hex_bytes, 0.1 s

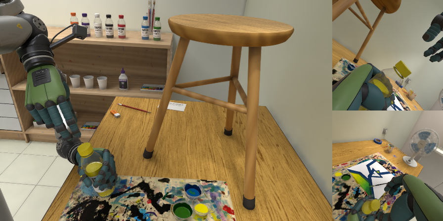R -194 287 438, 25 97 5, 31 -3 -95, 50, tips 15 14 124, 24 79 125, 6 79 125, -10 40 66, -22 39 59. L -149 417 406, 19 3 -98, -94 30 -17, 4, tips 16 -31 122, 20 -55 124, 5 -44 121, -12 -51 120, -28 -65 109. Camera 526, 2 48 88, 100 -4 0

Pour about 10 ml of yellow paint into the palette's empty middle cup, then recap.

80080080080080080079C8008008008008008008008008008008008008008008007F97F17E180E7FF7F1FFF800800800800800800800800800800800800800800800
